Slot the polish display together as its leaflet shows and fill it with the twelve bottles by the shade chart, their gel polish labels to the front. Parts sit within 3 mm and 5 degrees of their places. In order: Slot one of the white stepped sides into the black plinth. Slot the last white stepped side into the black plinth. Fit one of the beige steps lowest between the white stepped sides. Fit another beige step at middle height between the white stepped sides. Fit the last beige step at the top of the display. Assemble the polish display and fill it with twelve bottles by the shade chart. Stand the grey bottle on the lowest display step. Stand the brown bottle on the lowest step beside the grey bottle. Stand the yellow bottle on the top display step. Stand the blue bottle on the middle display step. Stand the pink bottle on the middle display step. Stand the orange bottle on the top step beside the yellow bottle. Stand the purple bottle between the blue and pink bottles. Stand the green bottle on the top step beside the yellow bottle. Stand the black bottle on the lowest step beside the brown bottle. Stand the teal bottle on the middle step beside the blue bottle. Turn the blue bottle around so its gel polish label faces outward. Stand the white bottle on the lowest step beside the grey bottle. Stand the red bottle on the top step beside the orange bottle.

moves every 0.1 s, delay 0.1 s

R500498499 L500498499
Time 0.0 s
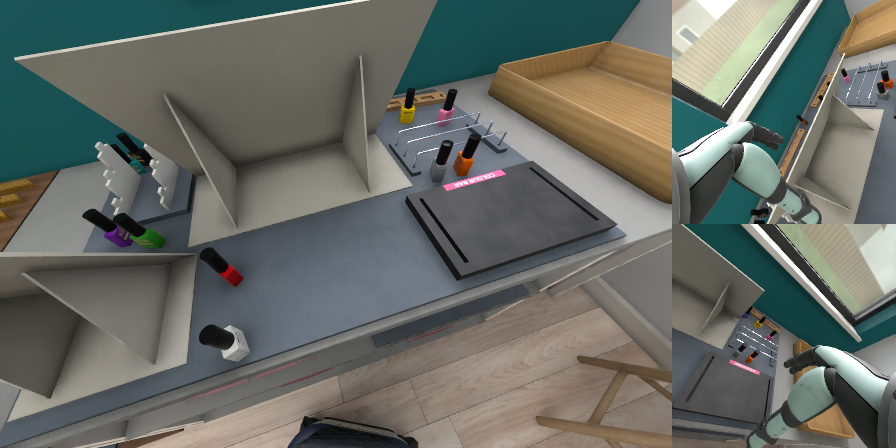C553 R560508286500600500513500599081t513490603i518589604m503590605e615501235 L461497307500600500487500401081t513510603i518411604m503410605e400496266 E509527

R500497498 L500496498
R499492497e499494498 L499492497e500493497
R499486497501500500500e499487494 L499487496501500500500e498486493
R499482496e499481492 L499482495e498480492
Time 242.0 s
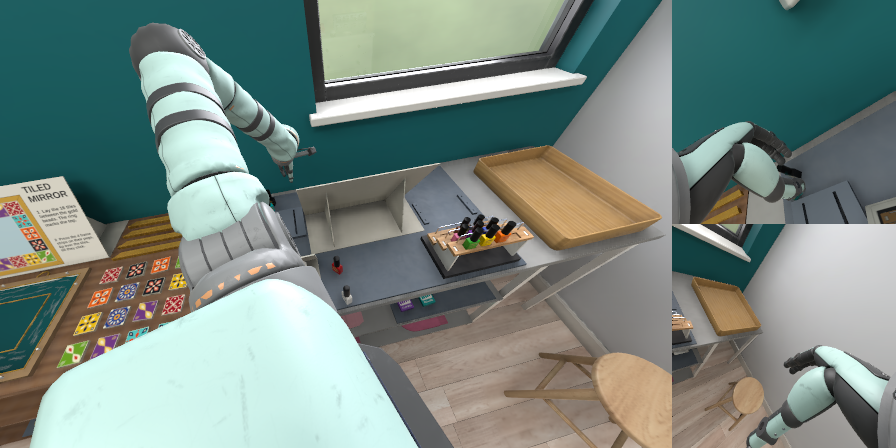C549 R627528248500600500586500551081t513490603i518589604m503590605e599507165 L445623411501600500558500418030t513482605i517439606m503440606e439525346 E560548

L455525517500481501500
L458525516500483500500
L467523512500486500500
L477520508500490501500
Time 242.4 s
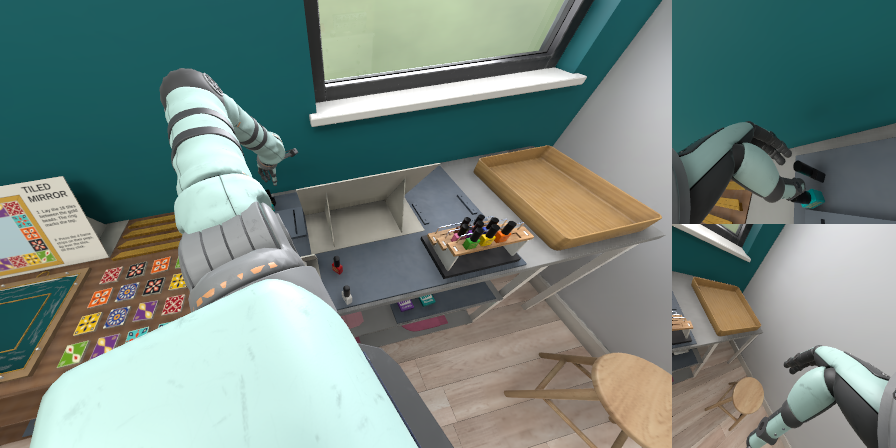C549 R627528248500600500586500551081t513490603i518589604m503590605e599507165 L428632418501600500576499435030t513482605i517439606m503440606e438536349 E560548

L488513503500495501500
L496506500
hold
hold
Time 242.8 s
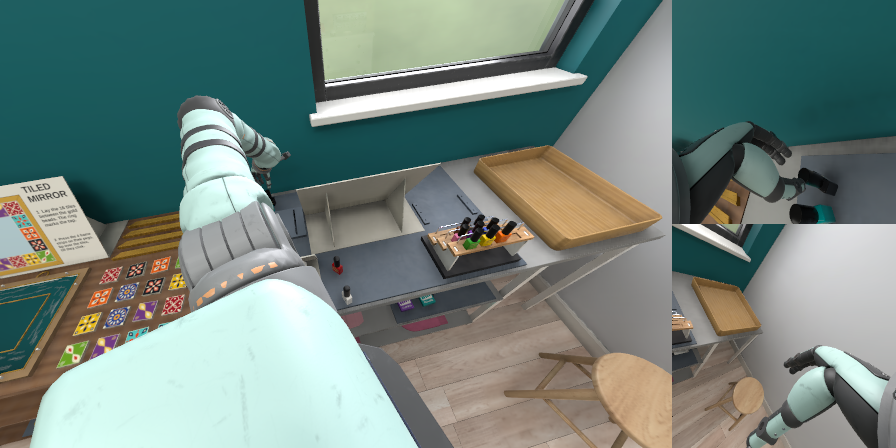C549 R627528248500600500586500551081t513490603i518589604m503590605e599507164 L422638420500600499582499442030t513482605i517439606m503440606e438545350 E560548

L500499498
hold
hold
hold
L501498498
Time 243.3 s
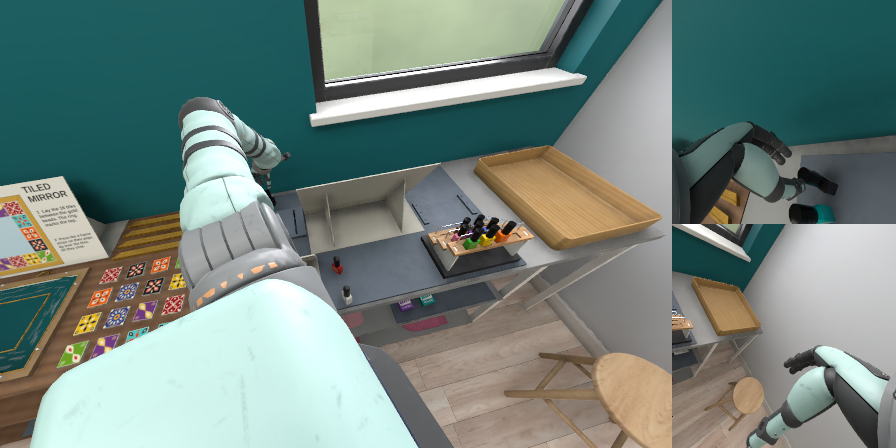C549 R627528248500600500586500551081t513490603i518589604m503590605e599507165 L422638420500600499582500442030t513482605i517439606m503440606e438545350 E560548

hold
hold
hold
L501508498501496500500
L501518497501493500500
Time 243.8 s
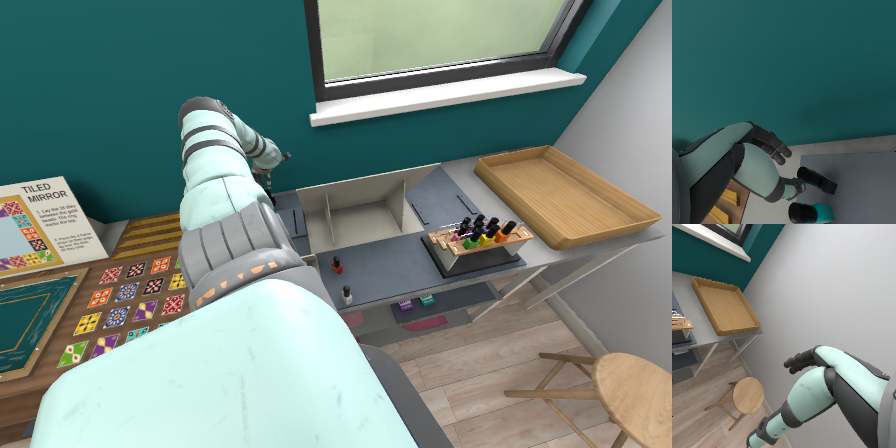C549 R627528248500600500586500551081t513490603i518589604m503590605e599507165 L422639420500600500582500443030t513482605i517439606m503440606e438547351 E560548

L500518498500495500500
L500513499
L500507499
L500502498
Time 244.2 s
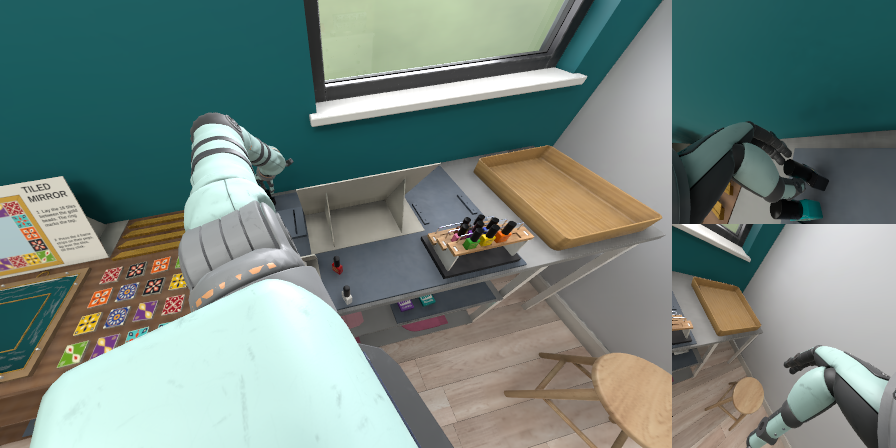C549 R627528248500600500586500551081t513490603i518589604m503590605e599507165 L422646420500600500585500448030t513482605i517439606m503440606e439553351 E560548

hold
hold
hold
hold
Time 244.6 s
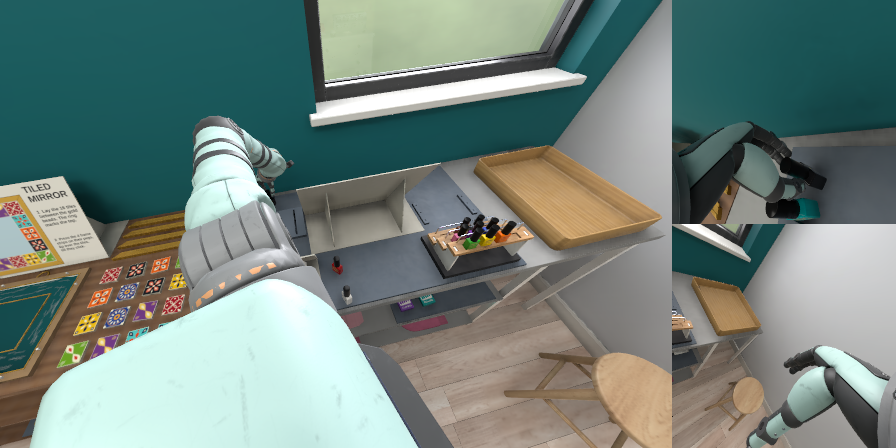C549 R627528248500600500586500551081t513490603i518589604m503590605e599507165 L422647420500600500585500448030t513482605i517439606m503440606e439554351 E560548

Lt501491500i500511500m500510500
hold
hold
Li500504499m500504499
Lt500495499i500504498
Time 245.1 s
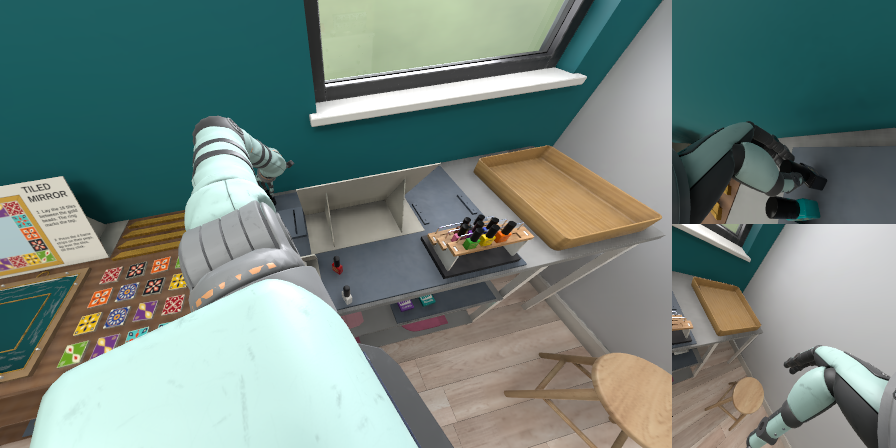C549 R627528248500600500586500551081t513490603i518589604m503590605e599507165 L422647420500600500585500448015t513475605i518448606m503448606e439554351 E560548

Lt500493499i500506498m501503499
Lt501490498i500507497m501504498
Lt501488497i500508498m501505498
Lt501487496i500509497
Lt501485495i499509498m500506498
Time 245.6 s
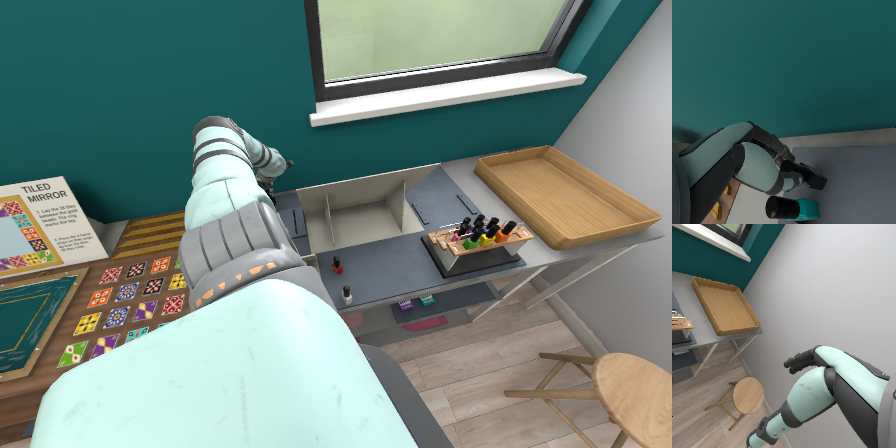C549 R627528248500600500586500551081t513490603i518589604m503590605e599507165 L422647420500600500585500448013t513474605i518449605m504449605e439554351 E560548

hold
hold
L500487498
L502473498
